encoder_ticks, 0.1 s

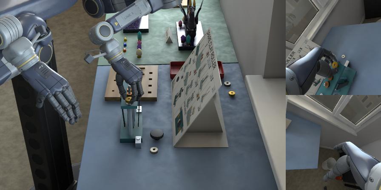R joints 93 93 -40 91 95 -103 1, 362 -471 386, 0 0 -100, 100 0 0, 96, tips 15 -12 123, 21 106 124, 4 106 125, -13 107 122, -28 104 102. L joints -4 105 -96 108 67 -89 105, 362 -96 185, 0 0 -100, -99 14 0, 18, tips 15 -30 124, 24 -63 125, 6 -62 125, -11 -43 56, -22 -42 51. Torso joints 547. Base. Camera 1014 -1256 1100, -38 73 -56, 90 44 -3
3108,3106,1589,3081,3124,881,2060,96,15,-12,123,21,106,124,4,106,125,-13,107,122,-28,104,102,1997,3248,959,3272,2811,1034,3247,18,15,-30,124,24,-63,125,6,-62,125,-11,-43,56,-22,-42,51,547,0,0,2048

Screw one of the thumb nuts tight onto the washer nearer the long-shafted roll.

3107,3109,1590,3079,3125,880,2061,96,15,-12,123,21,106,124,4,106,125,-13,107,122,-28,104,102,2098,3243,980,3320,2790,1190,3021,3,16,-42,120,23,-56,123,6,-58,123,-11,-43,56,-22,-41,51,545,0,0,2048
